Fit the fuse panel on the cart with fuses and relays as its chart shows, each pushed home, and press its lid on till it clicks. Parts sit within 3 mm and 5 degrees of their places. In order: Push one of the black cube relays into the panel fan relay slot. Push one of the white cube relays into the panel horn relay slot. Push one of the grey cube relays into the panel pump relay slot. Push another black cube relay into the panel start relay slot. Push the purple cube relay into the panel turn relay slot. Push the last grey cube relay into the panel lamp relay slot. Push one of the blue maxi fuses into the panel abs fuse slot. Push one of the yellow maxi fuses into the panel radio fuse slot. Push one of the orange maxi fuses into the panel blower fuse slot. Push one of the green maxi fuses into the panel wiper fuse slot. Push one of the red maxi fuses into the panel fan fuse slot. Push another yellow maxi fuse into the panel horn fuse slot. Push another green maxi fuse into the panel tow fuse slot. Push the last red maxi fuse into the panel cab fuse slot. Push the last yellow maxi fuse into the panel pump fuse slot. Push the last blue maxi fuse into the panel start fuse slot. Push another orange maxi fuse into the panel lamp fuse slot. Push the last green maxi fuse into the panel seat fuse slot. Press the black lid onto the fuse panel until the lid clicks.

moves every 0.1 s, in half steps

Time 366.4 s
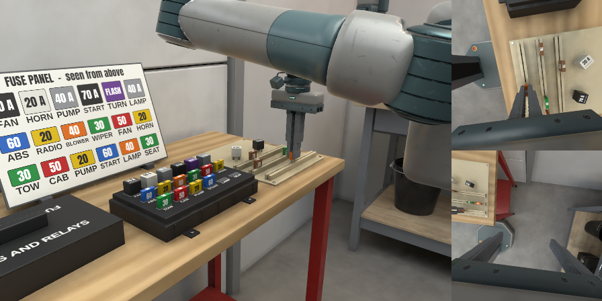C518 R613517553500600500565500576128e697458536 L547578484500600500422500563007e484493430

L452442450
L429448424e451466405
L416456409e445472388
L409468404e444482376
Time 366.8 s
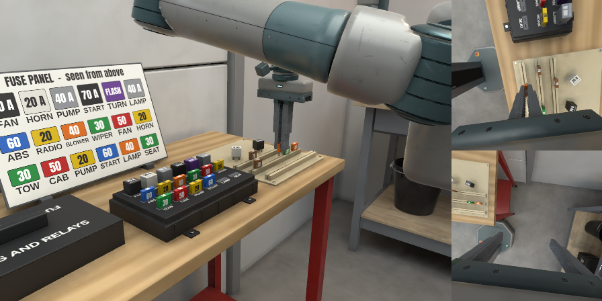C518 R613517552500600500565500576128e696458536 L535570472500600501422499563007e476487416

L407474404e448492371
L408480402e454498368
L406482401e459502361
L406486401e466508357
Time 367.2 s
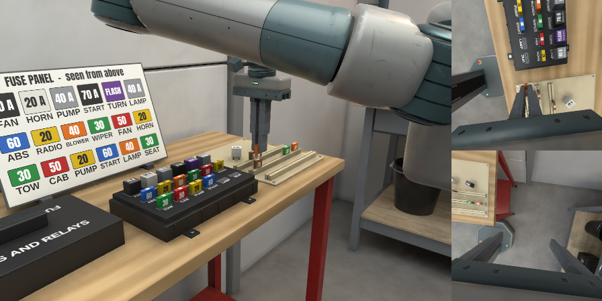C518 R613517552500600500565500576128e697458536 L520567456500600501422500563007e468486393

L407490404e474514359
L412496408e481520366
L420502416e489520379
L435512431e493524403
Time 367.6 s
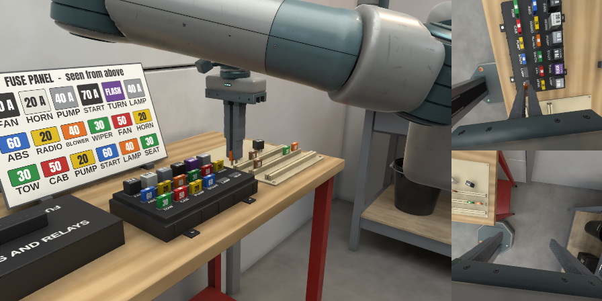C518 R613517552500600500565500576128e697458536 L505566441500600501422500563007e464489370

L450520445e498522427
L469524466
L486524483
L496516494
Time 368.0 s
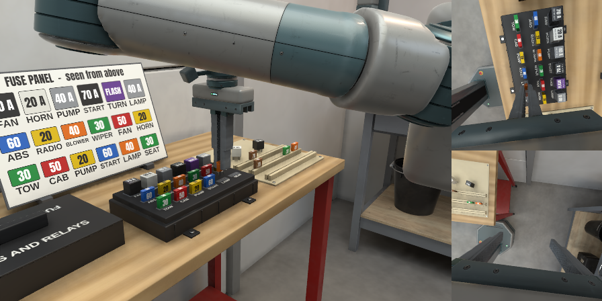C518 R613517552500600500565500576128e697458536 L500570436500600500422500563007e463492360

hold
hold
hold
L501502498
L500508500
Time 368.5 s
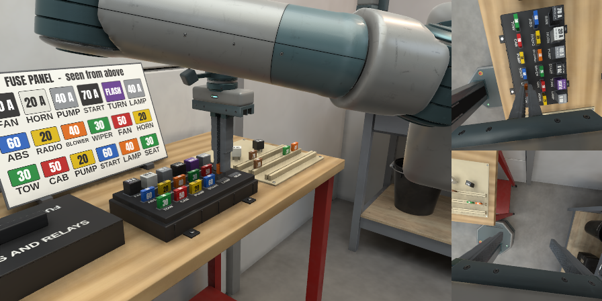C518 R613517552500600500565500576128e697458536 L500571436500600500422500563007e463493360

L500516500
L501524498
L501528498
L501532498
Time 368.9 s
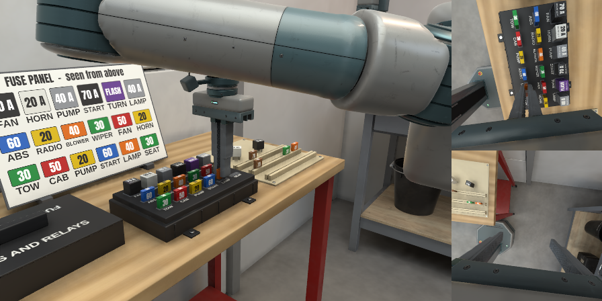C518 R613517552500600500565500576128e697458536 L500574436500600500422500563007e463495360

L501532498
L501536498
hold
hold
